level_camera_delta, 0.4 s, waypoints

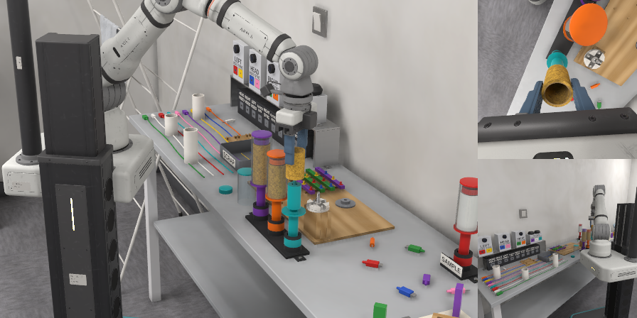R 133 667 1726, 0 100 1, 57 0 82, 43. Base. Camera 919, 0 36 93, 100 0 0

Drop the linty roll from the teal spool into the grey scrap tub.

R496454536500495500499 B500500500
